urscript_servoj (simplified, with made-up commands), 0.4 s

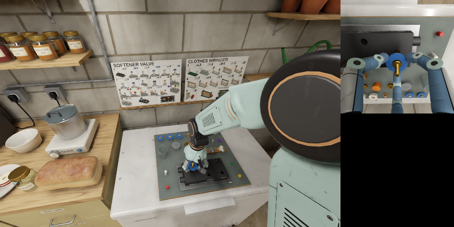R joints -6 13 124 0 36 -54, 372 44 119, 0 1 -100, 50 87 1, 38, tips 0 -27 146, 22 13 147, -24 14 146. Torso joints 291. Base. Camera 56 197 704, 77 -12 -63, -15 -99 0
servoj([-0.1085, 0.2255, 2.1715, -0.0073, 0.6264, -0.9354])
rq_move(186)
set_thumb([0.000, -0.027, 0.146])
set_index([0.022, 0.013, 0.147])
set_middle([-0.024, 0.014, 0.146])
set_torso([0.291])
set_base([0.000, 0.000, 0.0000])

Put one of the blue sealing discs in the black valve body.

servoj([-0.1075, 0.3005, 2.1906, -0.0084, 0.5318, -0.9350])
rq_move(213)
set_thumb([0.000, -0.023, 0.145])
set_index([0.017, 0.010, 0.144])
set_middle([-0.020, 0.012, 0.145])
